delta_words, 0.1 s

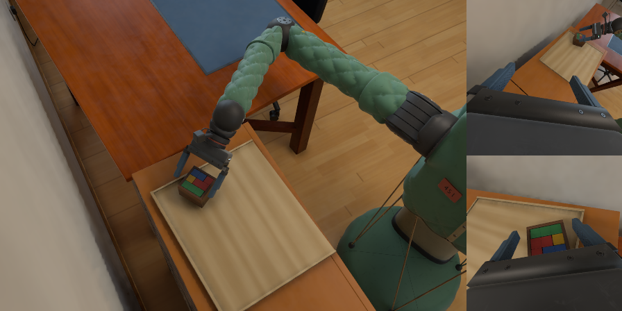R -104 1140 579, -45 58 -68, -84 0 55, 105. L 208 905 118, -72 57 39, 48 2 88, 110. Camera 1216, 0 86 51, 100 0 0

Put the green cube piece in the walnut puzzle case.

R up 3 tipaway 0 open 1 L tipaway 0
